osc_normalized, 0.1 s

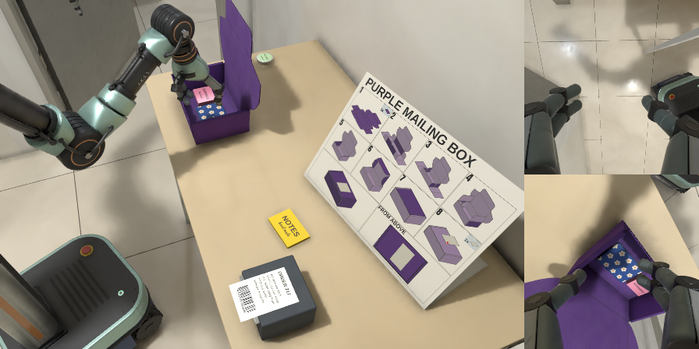R 542 -203 931, 22 2 -98, -46 88 -9, 68, tips 0 -43 145, 12 42 146, -12 41 146. L 570 501 922, 13 -5 -99, -46 -89 -2, 80, tips 0 50 145, 12 -48 147, -12 -48 146. Base. Camera 60 -922 1623, 45 47 -76, 72 -70 -1

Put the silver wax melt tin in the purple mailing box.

[0.000, 0.000, 0.000, 0.000, 0.000, 0.000, -0.08, 0.000, 0.000, 0.000, 0.000, 0.000, 0.000, 0.000, 0.000, 0.000, 0.000, 0.000, 0.000, 0.000, 0.000, 0.000, -0.29, 0.000, 0.000, 0.000, 0.000, 0.000, 0.000, 0.000, 0.000, 0.000, 0.055, 0.009, -0.070]
